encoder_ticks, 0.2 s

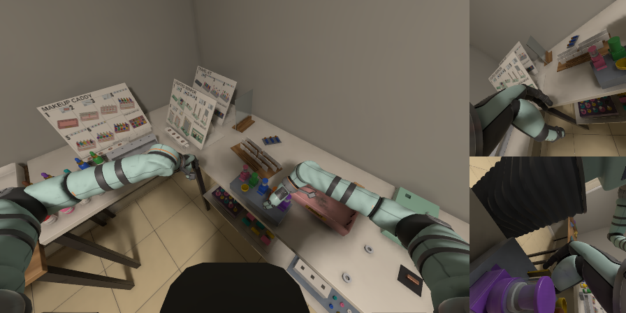R joints 35 47 -50 92 125 -79 -85, 382 -132 75, 19 30 -93, -66 74 10, 11, tips 13 23 105, 13 56 106, 5 37 60. L joints 48 56 -56 119 61 -85 86, 463 165 181, 0 0 -100, -98 17 0, 42, tips 13 -12 105, 20 -66 105, 5 -67 105. Torso joints 342. Base. Head 0 45. Camera 94 0 672, 68 0 -74, 0 -100 0
2452,2582,1474,3098,3467,1154,1077,11,13,23,105,13,56,106,5,37,60,2594,2687,1413,3397,2742,1080,3030,42,13,-12,105,20,-66,105,5,-67,105,342,0,0,2048,2049,2560

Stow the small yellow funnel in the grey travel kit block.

2452,2582,1474,3097,3467,1154,1077,11,13,22,105,13,56,106,5,37,63,2594,2687,1413,3396,2742,1080,3030,42,13,-12,105,20,-66,105,5,-67,105,342,0,0,2048,2049,2560
